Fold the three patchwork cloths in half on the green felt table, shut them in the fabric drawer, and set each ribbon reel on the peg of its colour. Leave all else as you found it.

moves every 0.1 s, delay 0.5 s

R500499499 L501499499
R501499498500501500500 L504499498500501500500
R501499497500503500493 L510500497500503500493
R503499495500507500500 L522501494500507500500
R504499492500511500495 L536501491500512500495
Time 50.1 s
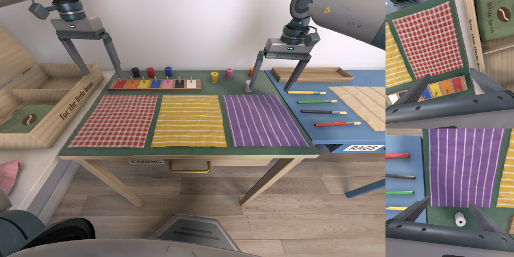C549 R575584371500600500401500512128e626529304 L412570374500600500401500512128e363516305

R505499490500515500500 L548502488500516500500
R505499488500517500494 L554502487500518500494e522492518
R505499488500518500500 L556503486500518500500e525491519
R505499487500518500495 L557503486500518500495e527491520
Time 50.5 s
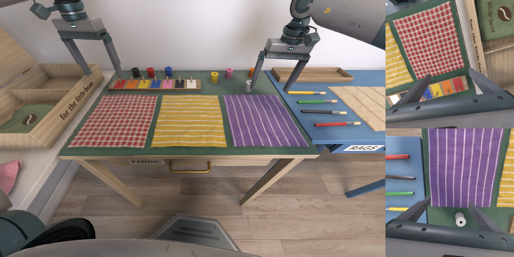C549 R575584370500600500401500517116e626529303 L416571373500600500401500517116e364516306

R505499488500518500500 L557503486500518500500e529493521
R505500487500518500494 L557503486500518499494e531493522
R505500488500519500500 L556503486500518499500e533494522
R505499487500519500495 L556503486500519499495e534494521
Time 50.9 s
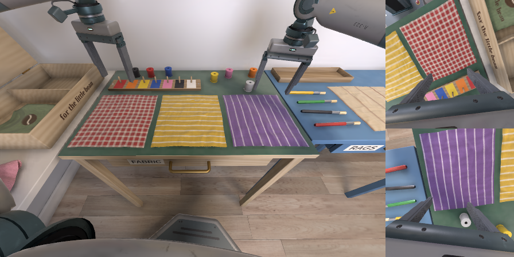C549 R577584367500600500407500536105e629528301 L434572369499600500407500536105e370513311

R505499488500518500500 L556504486500519499500
R505499487500518500494 L556504486500519499494
R505499488500518500500 L556503486500518500500
R505499488500518500495 L557503486500518500494e544496521
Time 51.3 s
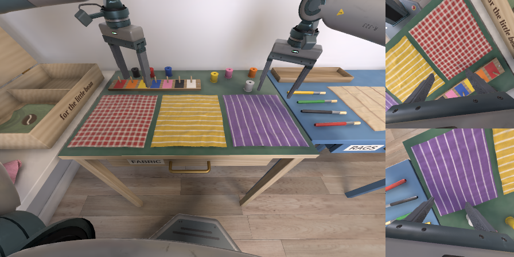C549 R579584363500600500417500555094e632528298 L453573364499600500417500555094e380510318

R504499488500518500500 L558503486500518500500e546496519
R505499488500518500495 L557504486500519499495e546498518
R504499487500518500500 L556504486500519499500e547501517
R504499488500518500494 L556503487500518499494e547501515
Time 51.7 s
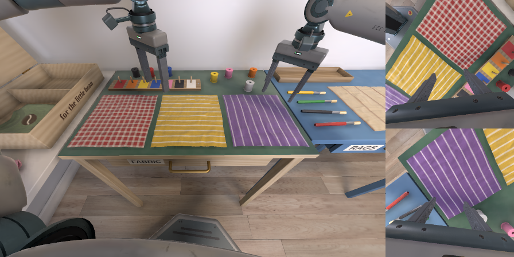C549 R580584359500600500428500570088e634527295 L470574361500600500429500570088e392509325

R504499487500518500500 L555503487500518499500
R504499488500519500495 L555503486500518499495
R504498488500518500500 L555503486501519499500
R503498488500518500494 L555504486501519500494e553504508
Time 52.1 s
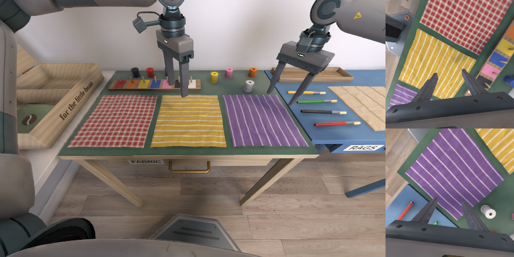C549 R582584355500600500447500585072e637527292 L491576356500600500448500586071e408507331

R504499488500518500500 L555504486500518500500e554505506
R504500489500518500495 L556504486500518500495e554505504
R503501490500518500500 L554506487500518499500e552509503
R502502491500518500500 L551511488500518499500e550512502
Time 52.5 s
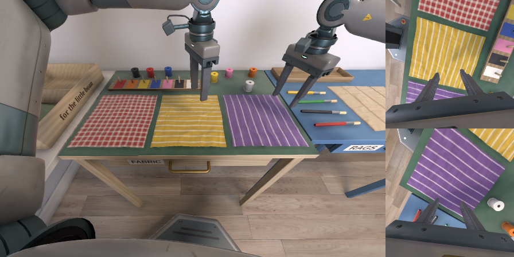C549 R583584352500600500464500593067e639527289 L508577352500600500465500594066e425508335

R502510491500515500500 L540522490500515499500
R502520492500510500500e506507495 L526535493
R502525493500505500500 L512538496
R500523495 L504533498
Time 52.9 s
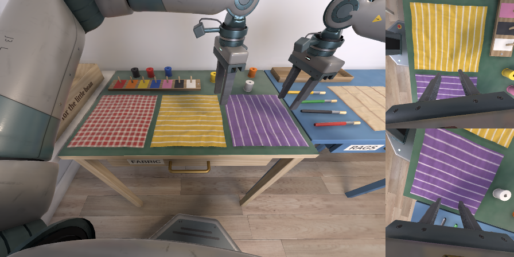C549 R585584348500600500485500599056e641526286 L527579348499600500486500599055e443509337

R500515497 L500520499
R499507499
hold
hold
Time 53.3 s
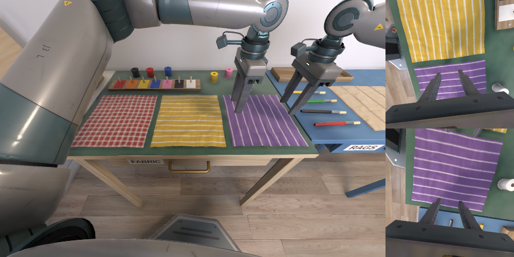C549 R586591346500600500499500600056e643528284 L538590345499600500500500600055e453515338

hold
hold
hold
R499498499
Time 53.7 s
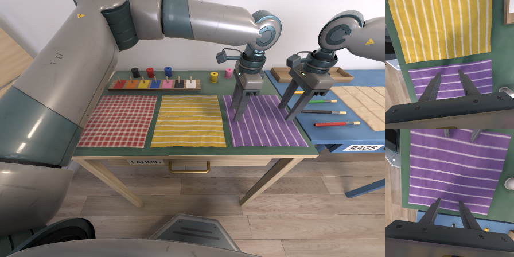C549 R586594345500600500499500600056e644530284 L538594345500600500499500600055e454518339

R498498498 L498498498
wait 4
R499500500 L499500500
R499501500 L499502500
R499504499 L499505499
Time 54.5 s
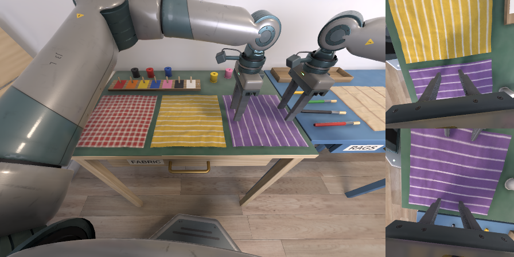C549 R585594345500600500499500600056e644530284 L538594345500600500499500600055e453518339

R499507499 L499507499
R500508499 L499508499
R500508499 L499509499
R499506499 L499507499
R499505499 L499505499
hold
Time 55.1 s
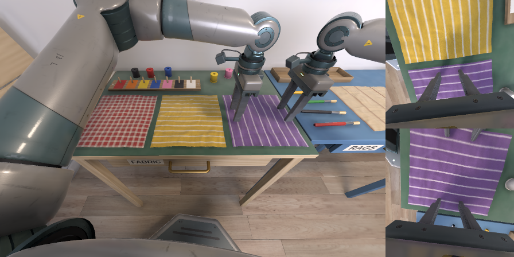C549 R585596345500600500499500600056e644531284 L538595345500600500499500600055e453519340

hold
R499500499500500500497
hold
hold
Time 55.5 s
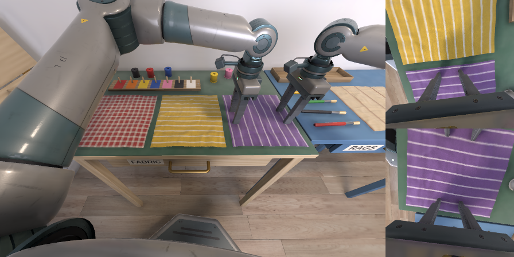C549 R586598345500600500499500600056e644532284 L538598345500600500499500600055e453521340

hold
hold
hold
R499500499500500500496 L499500499500500500494
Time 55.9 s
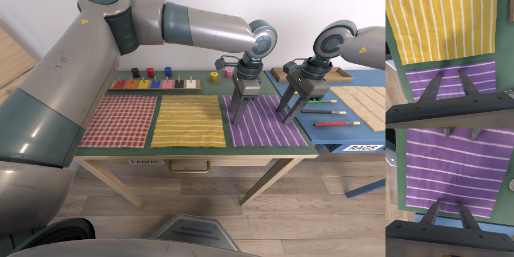C549 R586599345500600500499500600053e644532284 L538599345500600500499500600055e454521340

hold
hold
hold
hold
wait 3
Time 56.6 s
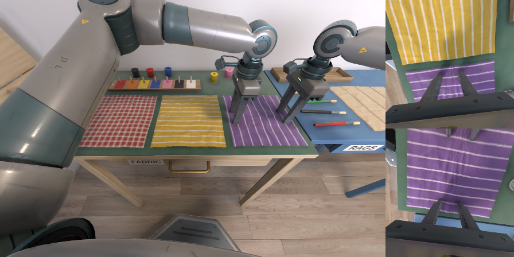C549 R586599345500600500499500600049e644532284 L538599345500600500499500600049e454521340

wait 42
R499501500500500500493 L499500500500500500494
hold
hold
hold
hold
hold
R499500499500500500494 L499500499500500500493
hold
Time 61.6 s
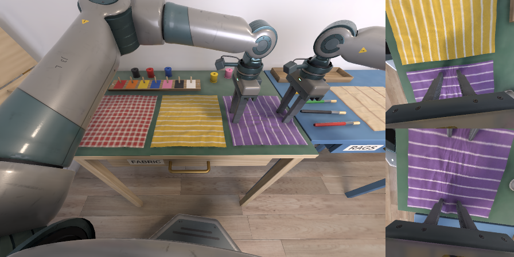C549 R586599345500600500499500600043e644533284 L538599345500600500499500600043e454521340

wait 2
R499501499500500500494 L499500499500500500494
hold
R499501499500500500493 L499500499500500500494
hold
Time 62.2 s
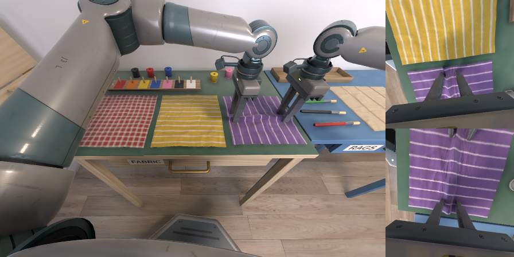C549 R586599345500600500499500600037e644533284 L538599345500600500499500600036e454521340

R499500499500500500494 L499500499500500500494
hold
R499501499500500500494 L499500500500500500494
hold
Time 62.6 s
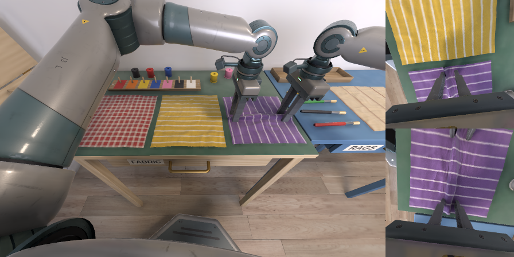C549 R586599345500600500499500600024e644533284 L538599345500600500499500600024e454521340

R499501499500500499494 L499500500500500500493
R499501499500500499494 L499500500500500500493
R499501500500500500495 L499500500500500500495
R499501500500500500495
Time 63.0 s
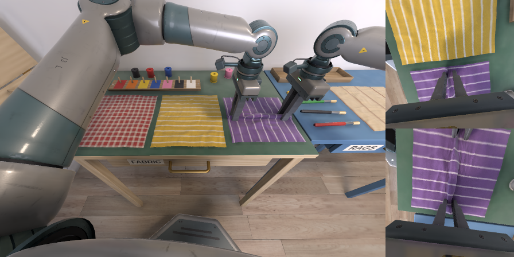C549 R586599345500600500499500600013e644533284 L538599345500600500499500600013e454521340

R500502500
hold
hold
hold
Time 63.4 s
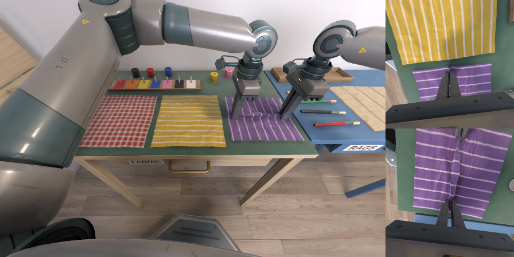C549 R585598345500600500499500600005e644532284 L538599345500600500499500600002e454521341

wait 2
R500498500 L499497500
R500494500 L499493499
R500486500 L499485499
R500478499 L499477499
R499471499 L498472499e499485495
R499469500 L498470499e499484494
R499469501e495485501 L498470501
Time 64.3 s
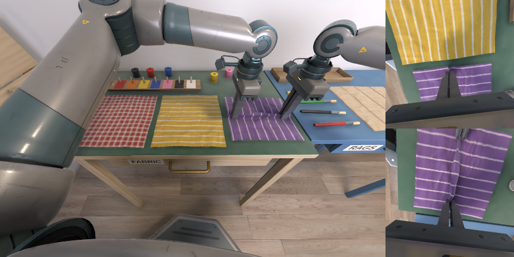C549 R586598345500600500499500600005e644532284 L538598345500600500499500600002e454521340

R500470503e494485502 L499470503
R500470505e493484503 L499470505
R500471507 L498470507
R499471509 L498471509
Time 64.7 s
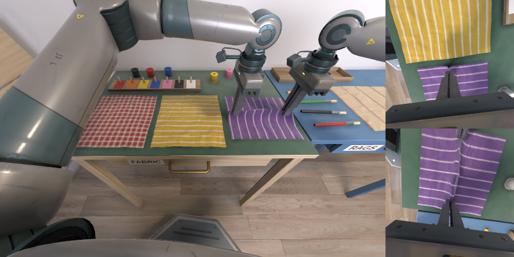C549 R586591345500600500499500600005e644529284 L538591345500600500499500600002e453516339

R499472511 L497472511
R500472513 L498473512
R500473513 L498473513
R500473513 L498474513
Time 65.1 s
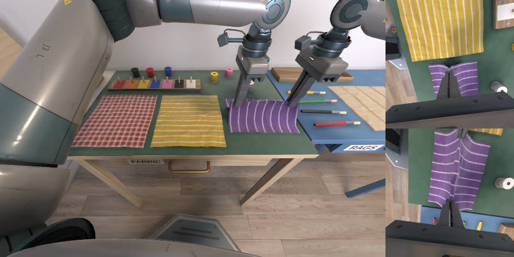C549 R586581347500600500499500600005e642523284 L538581346500600500499500600002e453511337

R500475512 L498476512
R500480510 L498480510
R500486507 L498486507
R500492503 L498492503e503496497
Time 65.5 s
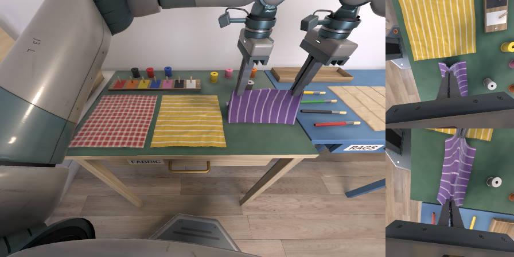C549 R586571351500600500499500600005e638520287 L538571351500600499499501600002e454508335

hold
hold
L498499499
hold
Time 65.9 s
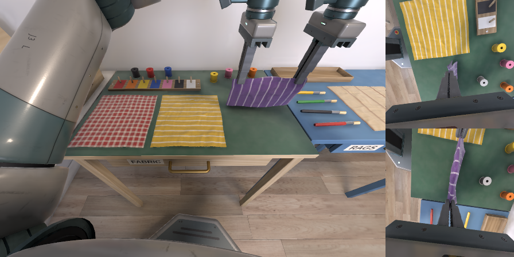C549 R586564355500600500499500600005e635517289 L538564354500600499499501600002e456506334

hold
R500499499
hold
hold
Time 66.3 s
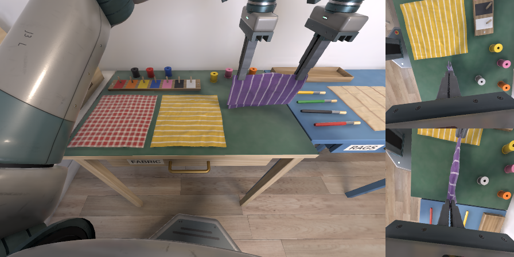C549 R586563356500600500499500600005e635516289 L538563355500600500499500600002e456505333

hold
hold
hold
hold
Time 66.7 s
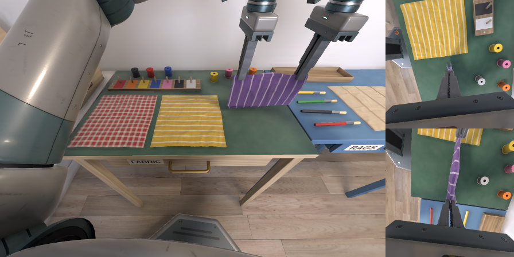C549 R586563356500600500499500600005e635516289 L538563355500600500499500600002e456505333

hold
hold
hold
hold
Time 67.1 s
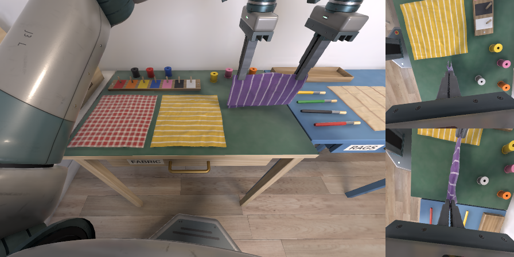C549 R586563356500600500499500600005e635516289 L538563355500600500499500600002e456505333

hold
hold
hold
R500501497 L498502497501500500500
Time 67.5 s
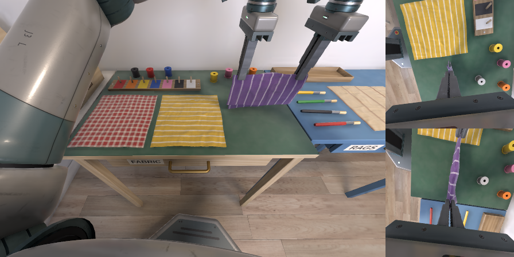C549 R586563356500600500499500600005e635516289 L538563355500600500499500600002e456505333

R500504494501500500500 L498504495502500500500
R500508490503500500500 L498508490503500500500
R500511486504500500500 L498511486504500500500
R500514483505500499500 L498514483504500500500
R500515481505500499500 L498515482505500500500
R500517481505500499500 L498516481505500501500
R500517481505500500500e515509483 L498517481505500501500
R500518481505500500500e515510483 L498518481505500501500
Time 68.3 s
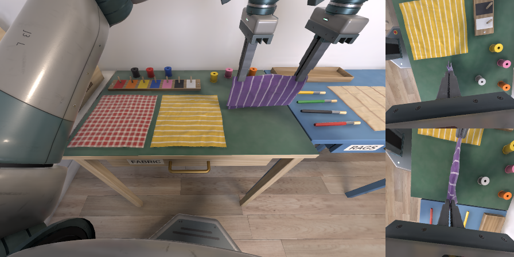C549 R586565354500600502499498600005e637517287 L538564353500600502499498600002e454505333

R500517482505501500500e514509483 L498518482505500500500
R500517482505501500500 L498517482505500500500
R500517482505500500500 L498517482505500500500
R500518481505500500500 L498518482505500500500
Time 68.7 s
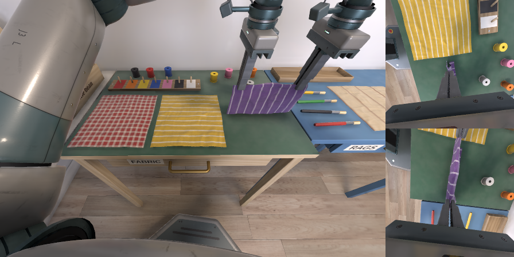C549 R586570347500600509499491600005e643520281 L538570347500600508499492600002e453504334

R500518481505500500500 L498518481505500500500e506497498
R500518481505500500500 L498518482505500500500
R500518481505500500500 L498518481505500501500
R500517482505500500500 L498518482505500501500
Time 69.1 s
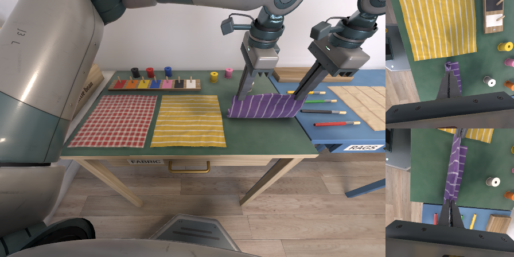C549 R586576343500599514499486599005e647523275 L538576342500599514499486599002e453504333

R499517482505500499500 L498518481505500501500
R499517482505500499500 L498517482505500500500
R499517481505500499500 L498517481505500500500
R500517480505500500500 L498516481505500500500
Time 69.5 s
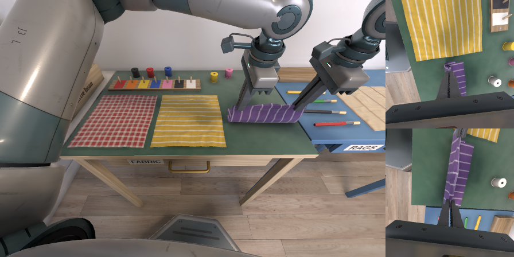C549 R586582337500598520499480598005e652528270 L538582336500598519499481598002e454503333

R500516480505500500500 L499517480506500500500
R500516480505500500500 L498516480505500500500
R500514482504500500500 L498515482505500500500
R499512485504500500500 L498512485504500501500
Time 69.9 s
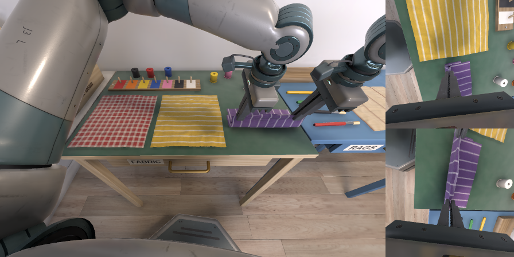C549 R586588331500597526499474597005e655531265 L538588331500597525499475597002e457503332

R499508489 L498508489
R500505493 L498505493
hold
hold
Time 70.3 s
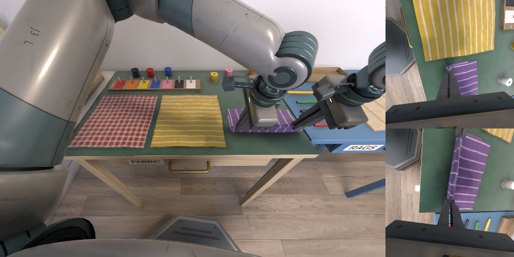C549 R586594325500595532499468595005e658536259 L538594324500595532499468595002e462502331

hold
L498500499
hold
R499501498500500500511 L498500499500500500514
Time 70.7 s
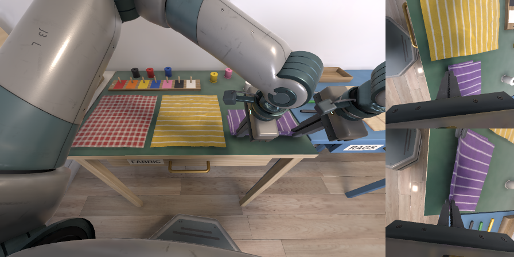C549 R586596322500594534499466594005e659537256 L538596322500594534499466594002e465502330

R499500498 L498499499
R499499498500500500513 L498498499500500500515
R499497499
R499495499 L499495498
R499492498 L499493498
R499487497500500500506 L499487497501500500506e499491495
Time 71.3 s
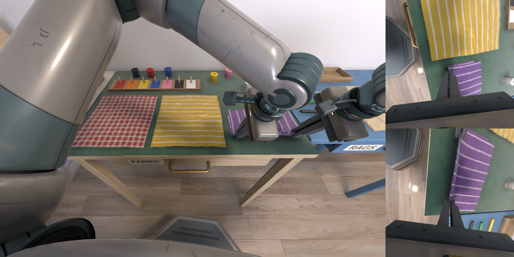C549 R586596322499594534499466594016e659537256 L538596322500594534499466594016e465502330

R498480496e499489499 L499481497e496488493
R498477498498500499505 L498477497498500500505e491489496
R496477499493500499500 L496477499492500500500
R494482502487500499505 L494481501487500499505
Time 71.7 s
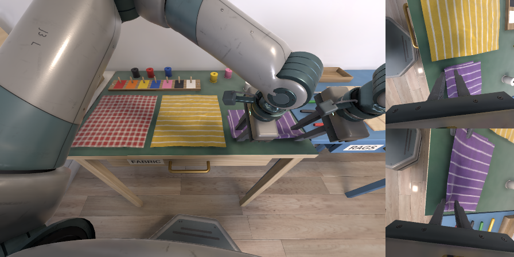C549 R586595322499594534499466594028e659537256 L538595322500594534499466594028e465502330

R493485504483500500500 L493486504483500499500
R492487505481500500504 L492488505482500499504
R492488505482500500500 L492489505481500500500
R492489504484500500500 L493490505484500500500
